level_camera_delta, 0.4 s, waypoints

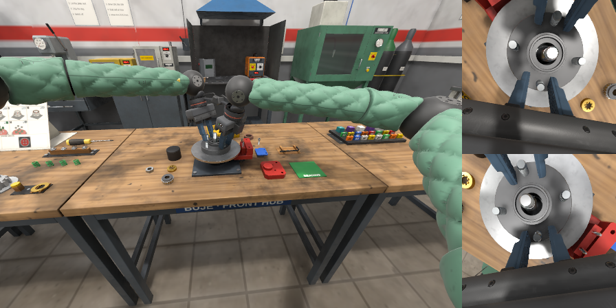R -22 304 567, -24 95 20, 64 0 77, 30. L -94 304 628, 24 95 -20, -64 0 -77, 30. Base. Head -6 31. Camera 410, 0 53 85, 100 0 0

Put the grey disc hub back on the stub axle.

R500500500 L497501500500500500500 B500500500
